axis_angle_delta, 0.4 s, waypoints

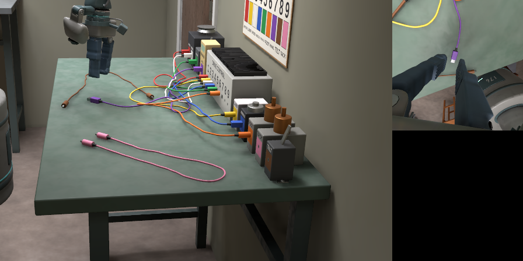R 422 45 88, -10 -7 -99, -79 -60 12, 24. Base. Camera 4 -1450 520, 41 84 -36, 90 -43 4

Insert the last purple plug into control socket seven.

position: -0.4 -0.8 -7.8; rotation: 0.13 -0.16 0.98 0.8
base: 0.0 0.0 0.0
